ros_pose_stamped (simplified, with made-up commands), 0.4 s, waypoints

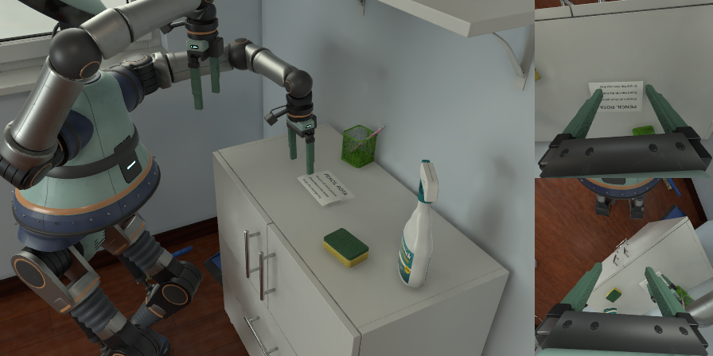R 344 50 342, 0 0 -100, 0 100 0, 80. L 519 234 88, 6 1 -100, -72 69 -4, 80. Camera 834 -921 846, -28 78 -56, 94 33 -1
right_pose: {position: {x: 0.3443, y: 0.0496, z: 0.3418}, orientation: {x: 0.000, y: 1.000, z: 0.000, w: 0.000}}
right_gripper: {position: 0.0800}
left_pose: {position: {x: 0.5186, y: 0.2340, z: 0.0884}, orientation: {x: -0.394, y: 0.918, z: -0.007, w: 0.028}}
left_gripper: {position: 0.0797}

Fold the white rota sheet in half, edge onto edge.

right_pose: {position: {x: 0.3441, y: 0.0496, z: 0.3418}, orientation: {x: 0.001, y: 1.000, z: 0.000, w: 0.000}}
left_pose: {position: {x: 0.4679, y: 0.2329, z: 0.1377}, orientation: {x: -0.393, y: 0.915, z: -0.035, w: 0.084}}
